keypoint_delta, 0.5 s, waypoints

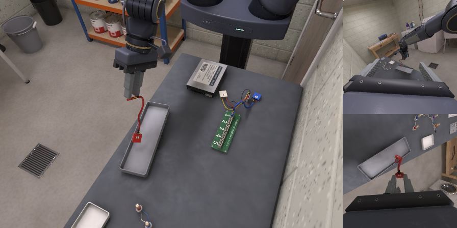R -137 486 428, -27 88 -40, -57 -48 -66, 20. L 223 240 627, -88 17 -43, -33 43 84, 110. Camera 1469, -5 81 58, 100 6 0

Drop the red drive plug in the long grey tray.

R520570540489491487511509513 L500500501
